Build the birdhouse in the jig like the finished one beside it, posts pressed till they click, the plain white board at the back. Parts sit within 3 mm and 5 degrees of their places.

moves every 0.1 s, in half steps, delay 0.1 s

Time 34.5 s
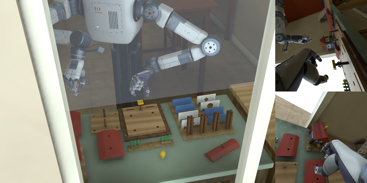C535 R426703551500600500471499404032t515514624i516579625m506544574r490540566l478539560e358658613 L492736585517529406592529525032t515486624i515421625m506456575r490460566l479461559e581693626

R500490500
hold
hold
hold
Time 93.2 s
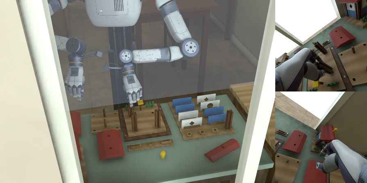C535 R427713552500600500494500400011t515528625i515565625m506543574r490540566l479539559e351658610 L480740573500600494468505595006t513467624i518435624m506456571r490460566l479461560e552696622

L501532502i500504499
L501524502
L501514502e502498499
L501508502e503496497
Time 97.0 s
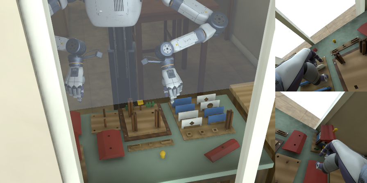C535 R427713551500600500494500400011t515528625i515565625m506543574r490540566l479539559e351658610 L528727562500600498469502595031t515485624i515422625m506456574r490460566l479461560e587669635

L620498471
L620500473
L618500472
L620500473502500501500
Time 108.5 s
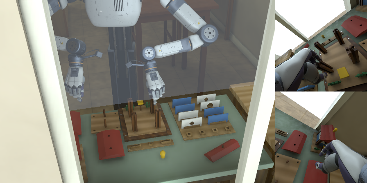C535 R427713551500600500494500400011t515528625i515565625m506543574r490540566l479539559e351658610 L507740578500600496469504595022t514479624i516426625m507456573r490460566l479461560e577684635

L500494500
L500486500m500500502
L500472500m500500501
L500454500m500500499
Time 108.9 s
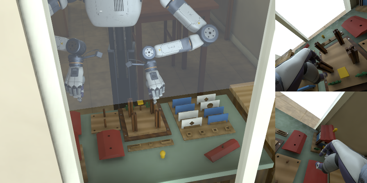C535 R427713551500600500494500400011t515528625i515565625m506543574r490540566l479539559e351658610 L507739579500600496469504595021t515478624i515428625m506457575r490460566l479461560e577684635

L511450499500502500500
L530458498502504501500
L558484500502506501500e552440521
L581510502504508501500
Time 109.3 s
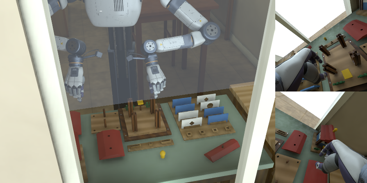C535 R426713551500600500494500400011t515528625i515565625m506543574r490540566l479539559e351658610 L509730579500600496470504595021t515478624i515428625m506457574r490460566l479461560e580680634

L595530501504510501500
L597538502504510501500
L589538502502508501500
L579538501502508499500
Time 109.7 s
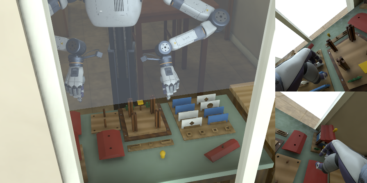C535 R427713551500600500494500400011t515528625i515565625m506543574r490540566l479539559e351658610 L526734579499600498476501597021t515478624i515428625m506457574r490460566l479461560e591666643

L565534499502508499500
L554532500502506501500
L537530500502504501500
L522526502
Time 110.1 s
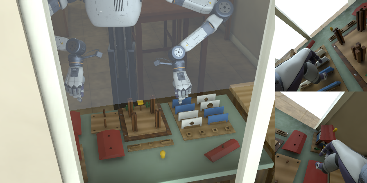C535 R427713551500600500494500400011t515528625i515565625m506543574r490540566l479539559e351658610 L539741579500600500481500598021t515478624i515428625m506457574r490460566l479461560e596657648

L510518501
hold
hold
hold
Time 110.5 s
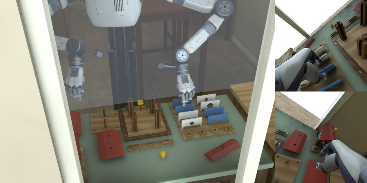C535 R427713551500600500494500400011t515528625i515565625m506543574r490540566l479539559e351658610 L543745579500600501482499598021t515478624i515428625m506457574r490460566l479461560e596657649

L500514500t501494500i500504500
L500524500t500489500i500510500
L500530500t500493500i500508500
L498524499t500496499i500504499m500500499r500500499l500500499
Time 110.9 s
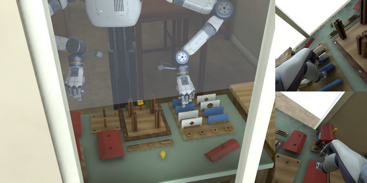C535 R427713551500600500494500400011t515528625i515565625m506543574r490540566l479539559e351658610 L542748579500600501482499598011t515471624i515433625m506457574r490460566l479461560e596659649

L500516500t500498500i500503500m501500500r499500500l501500500
L500510500t500498500i500502500
Lt501495499i501506499m500500498r500499498l500500498
Lt500499500i500502500m500500501r501500500l500500501
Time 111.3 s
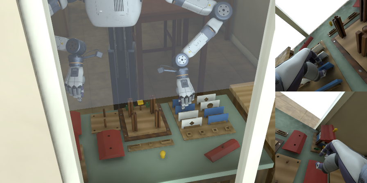C535 R427713551500600500494500400011t515528625i515565625m506543574r490540566l479539559e351658610 L542751579500600501482499598006t515468624i516437625m507457574r490460566l479461559e595661649

Lt500498500i500502500m499500500l500499500
Lt499501501i499499501m500500502r500500501l500500501
Lt500497500i500502500m500499500
Lt502494499i502504499
Li501504499
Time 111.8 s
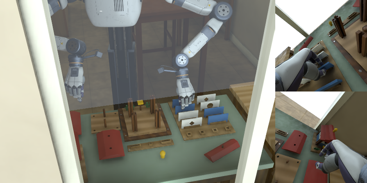C535 R427713551500600500494500400011t515528625i515565625m506543574r490540566l479539559e351658610 L543751579500600501482499598002t515466624i516440625m506456574r490460566l478461559e595661649

Lt502494499i501504499
Lt501494499i501504499
Lt501494499
Lt502493498
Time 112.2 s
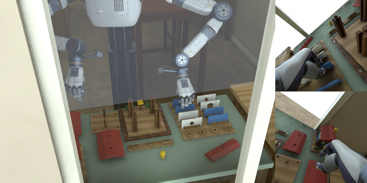C535 R427713551500600500494500400011t515528625i515565625m506543574r490540566l479539559e351658610 L543751579500600501482499598000t517461624i517443624m506456574r490460566l478461559e595661649

Lt502493498
hold
Li500505498
hold
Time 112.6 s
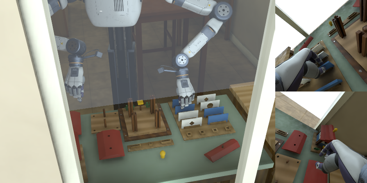C535 R427713551500600500494500400011t515528625i515565625m506543574r490540566l479539559e351658610 L543751579500600501482499598000t518459623i518442625m506456574r490460566l478461559e595661649

hold
L498492499
L498482499
L500468500
L500460500
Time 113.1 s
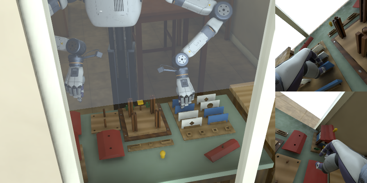C535 R427713551500600500494500400011t515528625i515565625m506543574r490540566l479539559e351658610 L542750579500600501482499598000t518459624i517442624m506456574r490460566l478461559e595660649

L497448497499500498500
L488442492499502498500
L470438481499502496500
L452438470500502494500e487514465
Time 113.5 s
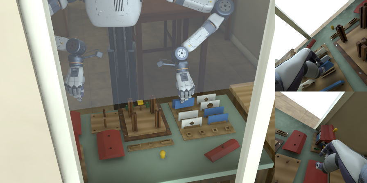C535 R427713551500600500494500400011t515528625i515565625m506543574r490540566l479539559e351658610 L542740579501600500482500598000t518459624i517442624m506456574r490460566l478461559e597656649

L431444458500502492500
L419448448499502489500
L411456446498502491500
L410458444498502491500
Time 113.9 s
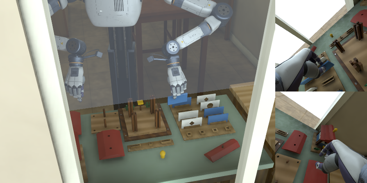C535 R427713551500600500494500400011t515528625i515565625m506543574r490540566l479539559e351658610 L530729571506600500483501599000t518459624i517442624m506456574r490460566l478461559e592662640

L411460446498502491500
L413462447498502491500
L413462447498502491500
L419466448498502491500e419522419
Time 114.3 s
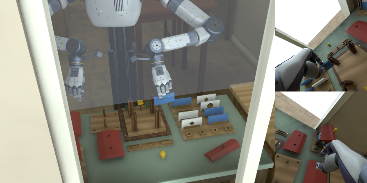C535 R427713551500600500494500400011t515528625i515565625m506543574r490540566l479539559e351658610 L513721561512599498485504599000t518459624i517442624m506456574r490460566l478461559e578674624

L425472454498502491500e424512429
L436482461500502494500e433506444
L446496469499502496500
L459510474499502496500
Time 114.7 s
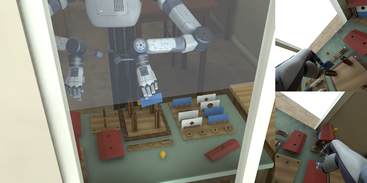C535 R427713551500600500494500400011t515528625i515565625m506543574r490540566l479539559e351658610 L498715551517598498486505599000t518459624i517442624m506456574r490460566l478461559e563677610

L475518485
L490520493
L498516499
hold
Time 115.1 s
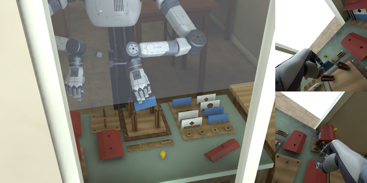C535 R427713551500600500494500400011t515528625i515565625m506543574r490540566l479539559e351658610 L493718548519598497487505599000t518459624i517442624m506456574r490460566l478461559e557679607

hold
hold
L500500500501504502500
L501500498505508505500
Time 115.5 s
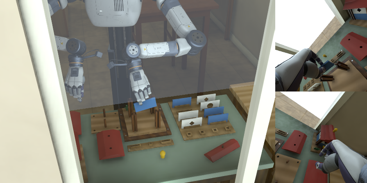C535 R427713551500600500494500400011t515528625i515565625m506543574r490540566l479539559e351658610 L493719548519598497487505599000t518459624i517442624m506456574r490460566l478461559e557680607

L502504499
L502508501501504502500
L502512501500502500500
L500514500
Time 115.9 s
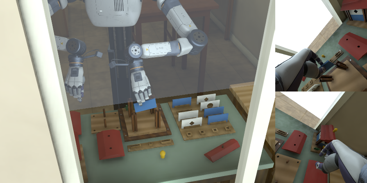C535 R427713551500600500494500400011t515528625i515565625m506543574r490540566l479539559e351658610 L493720548517599498491503600000t518459624i517442624m506456574r490460566l478461559e559679608

L500514500
L498512501
L498508499
L496504499499500502500
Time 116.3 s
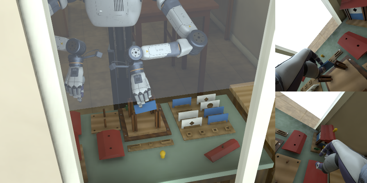C535 R427713551500600500494500400011t515528625i515565625m506543574r490540566l479539559e351658610 L493722548517599498491503600000t518459624i517442624m506456574r490460566l478461559e558680609

L498502499500500506500
L502504501499500510500
L506506502499500512500
L508508502497500512500
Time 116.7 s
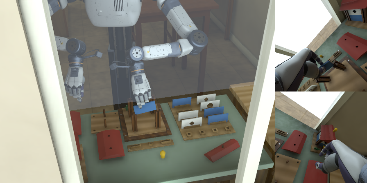C535 R427713551500600500494500400011t515528625i515565625m506543574r490540566l479539559e351658610 L493723548512599498491503600000t518459624i517442624m506456574r490460566l478461559e559681610

L506510502497500510500
L506512500498500508500
L504512501498500506500
L504512501
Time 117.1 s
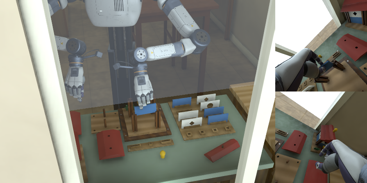C535 R427713551500600500494500400011t515528625i515565625m506543574r490540566l479539559e351658610 L494725548506600497491504600000t518459624i517442624m506456574r490460566l478461559e562681613

L502508501499500502500
hold
hold
hold
L500520500
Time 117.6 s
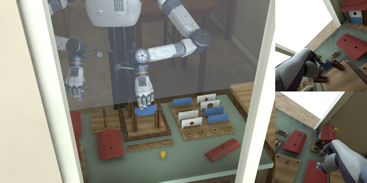C535 R427713551500600500494500400011t515528625i515565625m506543574r490540566l479539559e351658610 L494727548505600496491504600000t518459624i517442624m506456574r490460566l478461559e563682614

L500540500e497508503
L499558502
L500562500
L500560500
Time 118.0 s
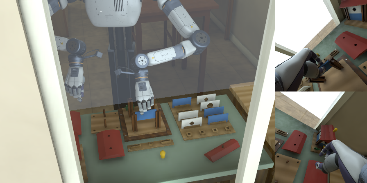C535 R427713551500600500494500400011t515528625i515565625m506543574r490540566l479539559e351658610 L494734548505600496491504600000t518459624i517442624m506456574r490460566l478461559e563683615

L500552500
L500544500
L500534500
L500526500
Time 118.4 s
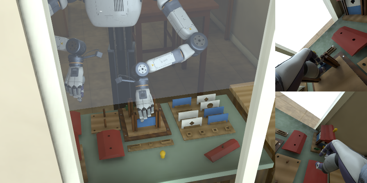C535 R427713551500600500494500400011t515528625i515565625m506543574r490540566l479539559e351658610 L494744548505600496491504600000t518459624i517442624m506456574r490460566l478461559e561687617

L500518500
L500510500
hold
hold
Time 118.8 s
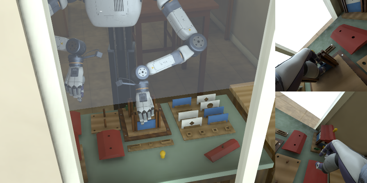C535 R427713551500600500494500400011t515528625i515565625m506543574r490540566l479539559e351658610 L494748548505600496491504600000t518459624i517442624m506456574r490460566l478461559e560688618

Lt501496499i501504499
Lt500499500i500501500
Lt500501500i500499500
Lt500503500i500497500
L500500500t500505500i500495500
Lt499515500i499489500
Lt498513500i498492500
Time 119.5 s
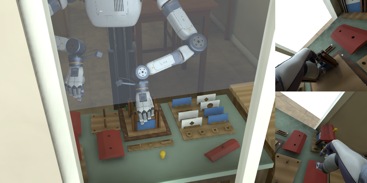C535 R427713551500600500494500400011t515528625i515565625m506543574r490540566l479539559e351658610 L494748548505600496491504600000t518462624i517439625m506456574r490460566l478461559e560688618

hold
Li499499501
Lt499502501
hold
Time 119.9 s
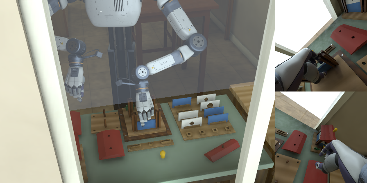C535 R427713551500600500494500400011t515528625i515565625m506543574r490540566l479539559e351658610 L494748548505600496491504600016t516475624i515431625m506456574r490460566l478461559e560688618

L500498500
L500496500
L500488500
L500478500
L500462500e509482490
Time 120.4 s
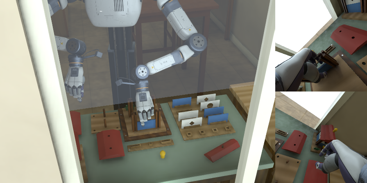C535 R427713551500600500494500400011t515528625i515565625m506543574r490540566l479539559e351658610 L494747548505600496491504600018t516476625i515431626m506456574r490460566l478461559e560688618

L500448500
L501432498
L505424504
L521428520502498501500
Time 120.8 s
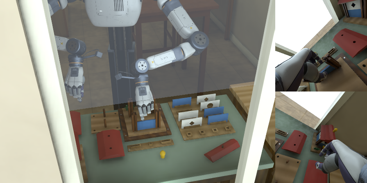C535 R427713551500600500494500400011t515528625i515565625m506543574r490540566l479539559e351658610 L494737548505600496491504600018t516476625i515431626m506456574r490460566l478461559e562685616

L542444543
L565470564501496502500
L580492578501496502500e582462564
L588506587503494503500e587454576
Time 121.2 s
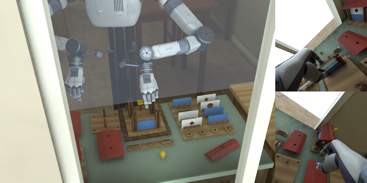C535 R426713551500600500494500400011t515528625i515565625m506543574r490540566l479539559e351658610 L501726555504600496490504599018t516476625i515431626m506456574r490460566l478461559e571680620

L588512587e584444579
L586514586503496503500
L586514586503496503500
L583516583503494503500
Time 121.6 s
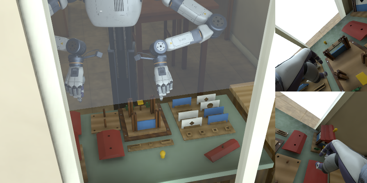C535 R427713551500600500494500400011t515528625i515565625m506543574r490540566l479539559e351658610 L518728572503600498487502599018t516476625i515431626m506456574r490460566l478461559e587669636

L581524581
L568538569501496502500
L553550554
L532556534501498502500
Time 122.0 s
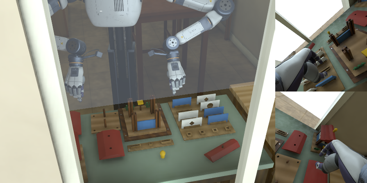C535 R427713551500600500494500400011t515528625i515565625m506543574r490540566l479539559e351658610 L533732587501600499484501599018t516476625i515431626m506456574r490460566l478461559e597654650

L519556520502498501500
L509546507
L502534501
L498520499
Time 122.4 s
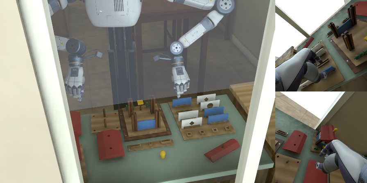C535 R427713551500600500494500400011t515528625i515565625m506543574r490540566l479539559e351658610 L538743592500600500482500598018t516476625i515431626m506456574r490460566l478461559e598654653

hold
hold
hold
L500512500500498500500t500493500i500506500
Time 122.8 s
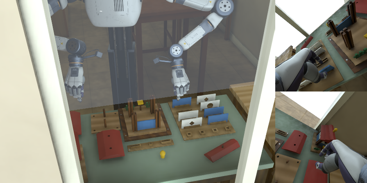C535 R427713551500600500494500400011t515528625i515565625m506543574r490540566l479539559e351658610 L538745592500600500482500598018t516476625i515431626m506456574r490460566l478461559e597656652

L500524500
L500530500t499493500i500507500
L500522500t500496499i500505499
L500516500t500492498i501509498m500500498r500500498l501500498
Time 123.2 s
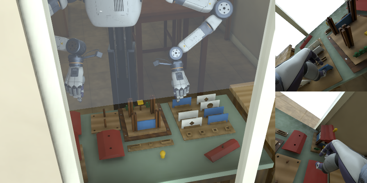C535 R427713551500600500494500400011t515528625i515565625m506543574r490540566l479539559e351658610 L538749592500600500481500598007t515469625i515437626m506456574r490460566l478461559e596659652

L500510500t500499500i500501500m500500501r500500501l501500500
Lr500500501
Ll500500501
hold
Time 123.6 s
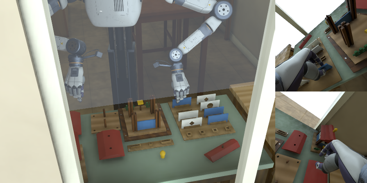C535 R427713551500600500494500400011t515528625i515565625m506543574r490540566l479539559e351658610 L538751592500600500481500598004t515467625i516439626m506456575r490460566l479461559e596660652

Li500499500
hold
Lt502493498i501504499
hold
Lt502493499
Lt501495499i501504499
Li501504499
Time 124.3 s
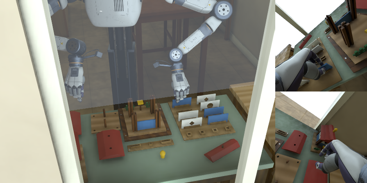C535 R427713551500600500494500400011t515528625i515565625m506543574r490540566l479539559e351658610 L538751592500600500481500598000t517461623i516442625m506456575r490460566l479461559e596660652

Lt501494499
hold
Lt502494499
hold
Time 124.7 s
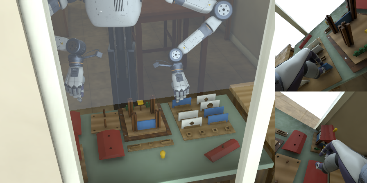C535 R427713551500600500494500400011t515528625i515565625m506543574r490540566l479539559e351658610 L538751592500600500481500598000t517460624i517442625m506456575r490460566l479461559e596660652

Lt501496498i501505498
hold
hold
hold
